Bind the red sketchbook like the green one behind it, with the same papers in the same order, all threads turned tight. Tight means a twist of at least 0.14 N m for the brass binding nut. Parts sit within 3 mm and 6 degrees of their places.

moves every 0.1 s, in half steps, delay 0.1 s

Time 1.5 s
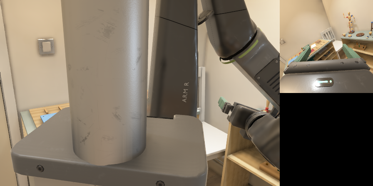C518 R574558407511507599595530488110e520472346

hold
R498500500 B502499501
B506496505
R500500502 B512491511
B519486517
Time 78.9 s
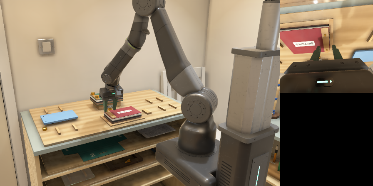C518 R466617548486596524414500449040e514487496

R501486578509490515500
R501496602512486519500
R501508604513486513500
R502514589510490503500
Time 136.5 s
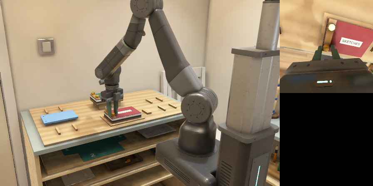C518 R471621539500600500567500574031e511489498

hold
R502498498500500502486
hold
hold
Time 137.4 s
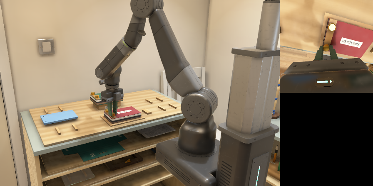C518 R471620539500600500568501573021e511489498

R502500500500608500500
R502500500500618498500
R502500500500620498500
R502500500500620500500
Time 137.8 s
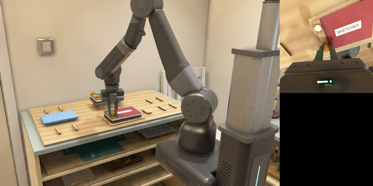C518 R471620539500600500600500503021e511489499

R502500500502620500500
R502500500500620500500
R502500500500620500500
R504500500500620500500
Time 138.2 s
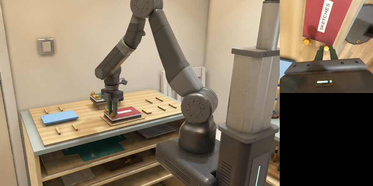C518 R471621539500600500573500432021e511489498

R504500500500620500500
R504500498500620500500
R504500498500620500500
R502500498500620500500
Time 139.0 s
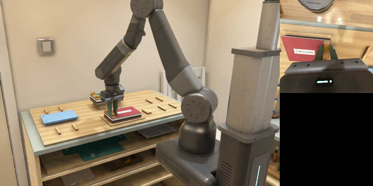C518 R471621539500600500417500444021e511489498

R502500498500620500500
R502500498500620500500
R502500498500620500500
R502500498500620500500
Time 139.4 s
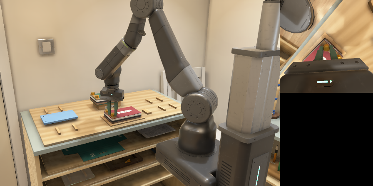C518 R471621539500600500408500540021e511489498

R500500498500620500500
R500500498500620500500
R500500498500620500500
R500500498500620502500
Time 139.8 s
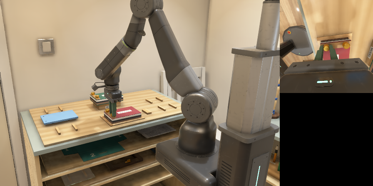C518 R471621539500600500474500597021e511489498

R500500500500592502500
R500500500500544500500
R500500500500512500500
hold
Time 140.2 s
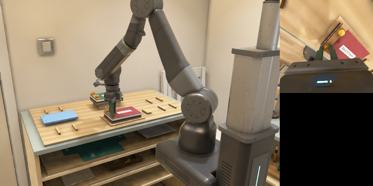C518 R471621539500600500527500596021e511489499

hold
R500500500500500502510
R500500500500500502509
hold
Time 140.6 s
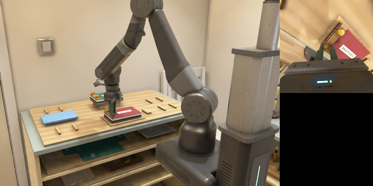C518 R471621539500600500528500596021e511489499

hold
hold
hold
R504498498500472500500
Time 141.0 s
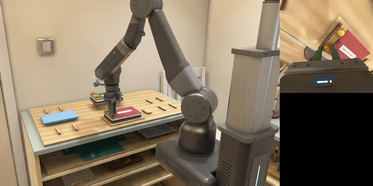C518 R471621539500600500528500596030e511489499

R502498498500426500500
R502498498500392500500
R502498500500382500500
R502498500500380500500
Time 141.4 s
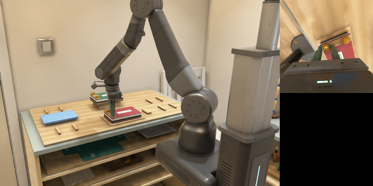C518 R471621539500600500459500591030e511489499

R502498500500380500500
R502500498500380500500
R502500498500380500500
R502498498500380500500
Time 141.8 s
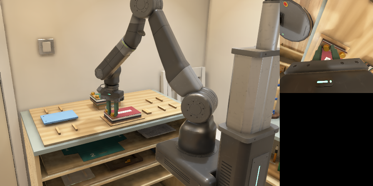C518 R471621539500600500403500525030e511489498

R502498500500380500500
R502498500498380500500
R502498500498380500500
R502498498500380502500
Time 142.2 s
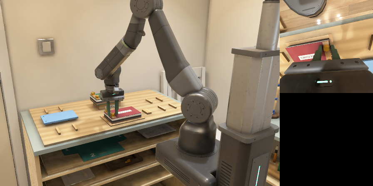C518 R471621539500600500414500449030e511489499

R502498498500380502500
R502500498500380500500
R502500500500380500500
R502498500500380500500
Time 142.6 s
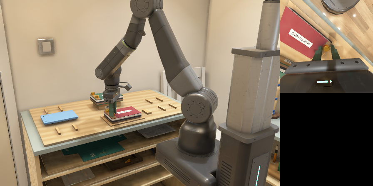C518 R471621539500600500497500400030e511489499

R502498500500380500500
R502498498500380500500
R502498498500380500500
R502498500500382502500
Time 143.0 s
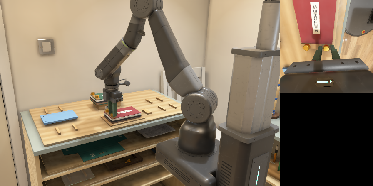C518 R471621539500600500576500435030e511489499

R502500500500382502500
R502500500500380500500
R502498498500380500500
R502498498500380500500
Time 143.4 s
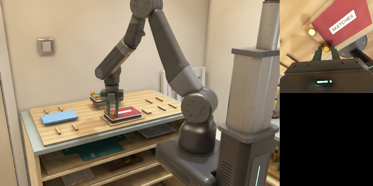C518 R471621539500600500598500519030e511489499

R502498498500380502500
R502498500500406502500
R502498500500454500500
hold
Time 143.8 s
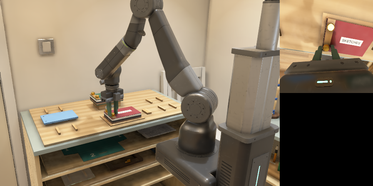C518 R471621539500600500567500574030e511489499

hold
hold
R502498498500500500487
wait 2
R502500500
hold
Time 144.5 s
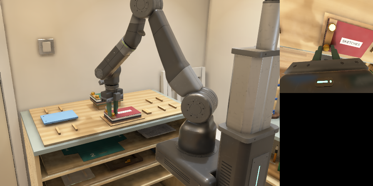C518 R471621539500600500566500575023e511489499

hold
R502500500500528502500
R502500500500576502493
R502500500500608500504
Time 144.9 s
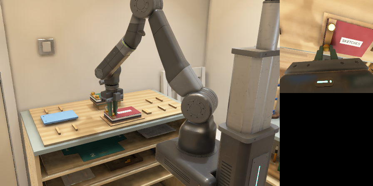C518 R471621539500600500577501563021e511489499

R502500500500618500500
R502500500500620498500
R502500500500620498500
R502500500502620500500
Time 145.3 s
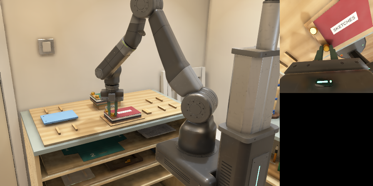C518 R471621539500600499598500481021e511489499

R502500500502620500500
R502500500500620500500
R504500500500620500500
R504500500500620500500
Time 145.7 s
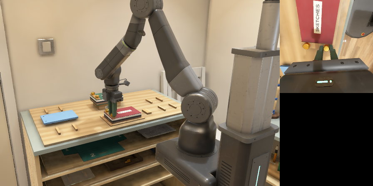C518 R471621539500600500546500411021e511489498

R504500498500620500500
R502500498500620500500
R502500498500620500500
R502500498500620500500
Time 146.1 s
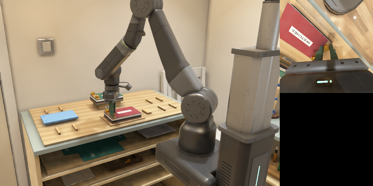C518 R471621539500600500460500409021e511489498

R502500498500620500500
R502500498500620500500
R502500498500620500500
R502500498500620500500
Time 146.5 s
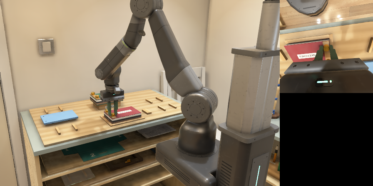C518 R471621539500600500403500474021e511489499

R502500498500620500500
R502500498500620500500
R502500498500620500500
R502500498500620500500
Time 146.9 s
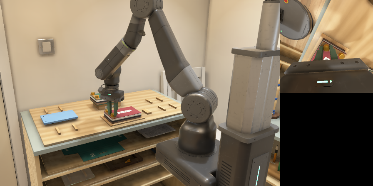C518 R471621539500600500420500560021e511489499

R502500498500620500500
R500500498500620500500
R500500498500620500500
R500500500500592500500
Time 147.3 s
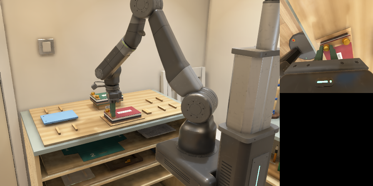C518 R471621539500600500485500599021e511489499

R500500500500546500500
hold
hold
R502500500502498502510
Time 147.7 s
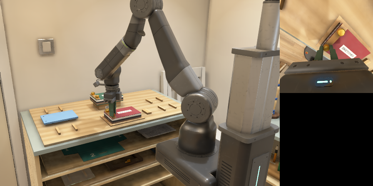C518 R471621539500600499528500596021e511489499

R502500500502498502509
R502500500500500500500
hold
R500498498500492500500
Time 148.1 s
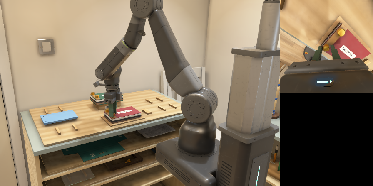C518 R471621539500600500527500596030e511489499

R502498498500450500500
R502498498500406500500
R502498500500384500500
R502498500500380500500
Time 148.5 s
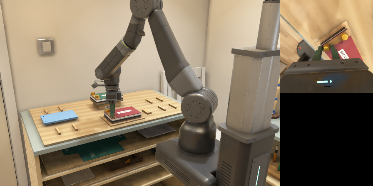C518 R471621539500600500481500598030e511489499

R502498500500380500500
R502498498500380500500
R502498498500380500500
R502498500498380500500
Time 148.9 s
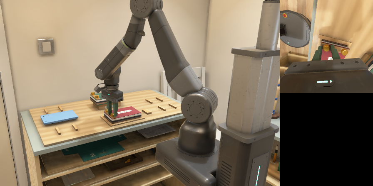C518 R471621539500600500411500546030e511489498

R502498500498380500500
R502500500500380502500
R502500498500380502500
R502498498500380500500
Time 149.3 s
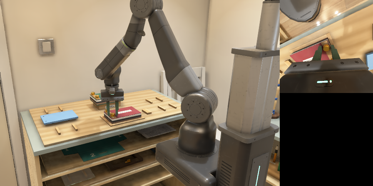C518 R471621539500600500409500459030e511489499

R502498498500380500500
R502498500500380500500
R502498500500382500500
R502498500500382500500
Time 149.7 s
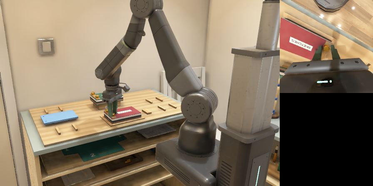C518 R471621539500600500475500403030e511489499

R502500498500380500500
R502500498500380500500
R502498498500380500500
R502498500500380500500
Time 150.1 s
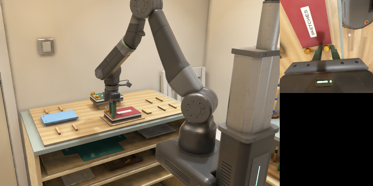C518 R471621539500600500560500420030e511489499

R502498500500380502500
R502498498500380502500
R502498498500380500500
R502500500500380500500
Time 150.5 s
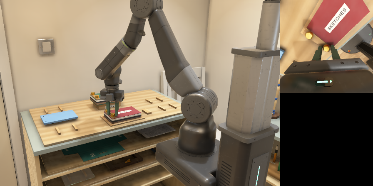C518 R471621539500600500600500497030e511489499

R502500500500380500500
R502498500500388500500
R502498498500430502500
R502498498500474502500
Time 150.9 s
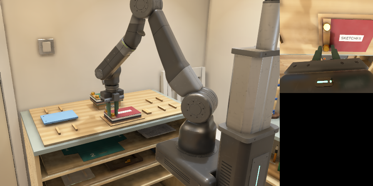C518 R471621539500600500570500572030e511489499

hold
hold
R502498500500502500486
hold
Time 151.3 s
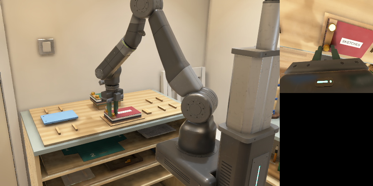C518 R471621539500600500566500575030e511489499

hold
hold
hold
hold
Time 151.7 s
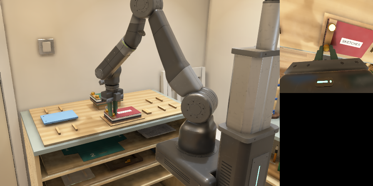C518 R471621539500600500567500574021e511489499

R502500498500508500500
R502500498500550500494
R502500498500594500500
R502500498500614500500
R502500498500620500500
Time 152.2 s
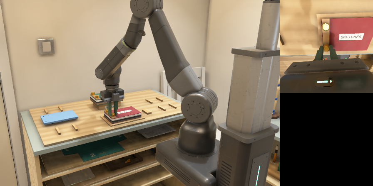C518 R471621539500600500589500546021e511489499

R502500498500620500500
R502500498500620500500
R502500498500620500500
R502500498500620500500
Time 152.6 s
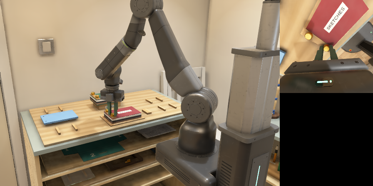C518 R471621539500600500592500460021e511489499

R502500498500620500500
R502500498500620500500
R502500498500620500500
R502500498500620500500
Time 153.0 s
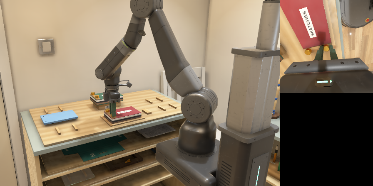C518 R471621539500600500515500401021e511489498

R502500498500620500500
R502500498500620500500
R502500500500620500500
R502500500500620500500
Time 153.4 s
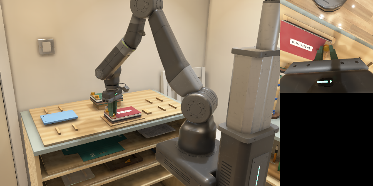C518 R471621539500600500441500420021e511489498

R502500498500620500500
R502500498500620500500
R502500498500620500500
R502500498500620500500
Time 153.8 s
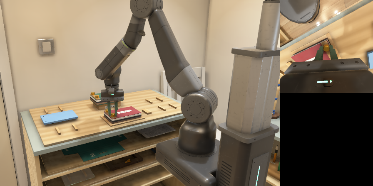C518 R471621539500600500400500496021e511489499

R502500498500620500500
R502500498500620500500
R502500500500620500500
R502500500500620500500
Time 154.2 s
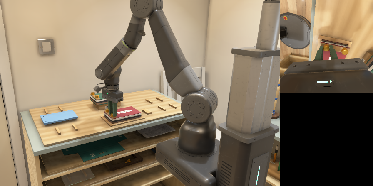C518 R471621539500600500444500583021e511489499

R502500500500620500500
R502500498500612500500
R502500498500570500500
R502500500500526500500
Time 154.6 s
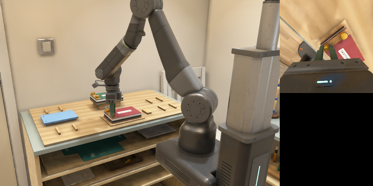C518 R471621539500600500523500597021e511489499

hold
hold
R502500500500498500510
hold
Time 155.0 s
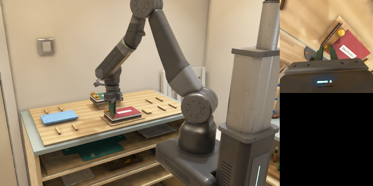C518 R471621539500600500527500596021e511489499

R502500500500500500500
hold
R500498498500492500500
R500498498500454500500
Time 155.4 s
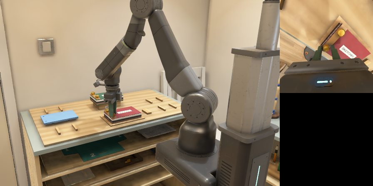C518 R471621539500600500525500597031e511489499

R502498498500414500500
R502498500500396500500
R502498500500392500500
R502498498500390500500
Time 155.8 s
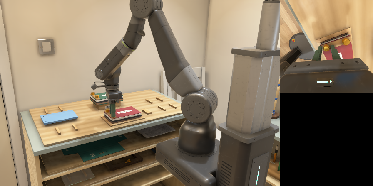C518 R471621539500600500456500590031e511489499

R502498498500390500500
R502498500500392502500
R502500500500392502500
R502500498500390500500
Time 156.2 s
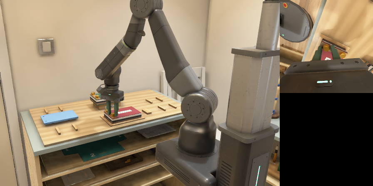C518 R471621539499600500404500529031e511489499

R502498498500390500500
R502498500500392500500
R502498500500392500500
R502498498500390500500
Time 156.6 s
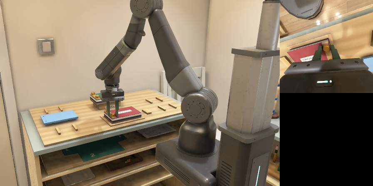C518 R471621539500600500409500459031e511489499

R502498498500390500500
R502500500500392500500
R502500500500392500500
R502498500500390500500
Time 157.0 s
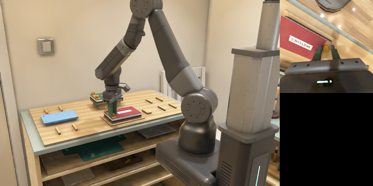C518 R471621539500600500477500403031e511489499

R502498498500390500500
R502498498500392500500
R502498498500398500500
R502498500500436500500
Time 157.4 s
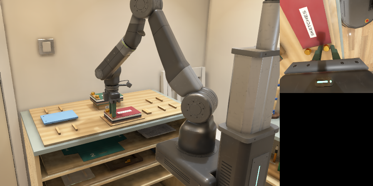C518 R471621539500600500554500416031e511489499

R502500500500478500500
hold
hold
R502498498500500500469
hold
